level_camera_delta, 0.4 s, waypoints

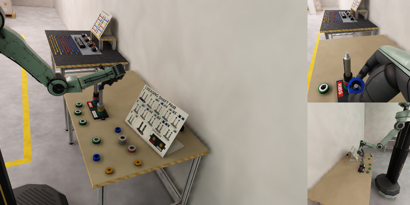R -263 711 1347, -52 85 6, 11 0 99, 20, tips 20 29 149, 20 81 149, 8 54 76, -13 51 67. Base. Camera 947, 7 51 86, 99 -13 0

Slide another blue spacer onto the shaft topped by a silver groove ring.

R500570500500500500485t501518496i503483495m500500500r500500500 B500500500
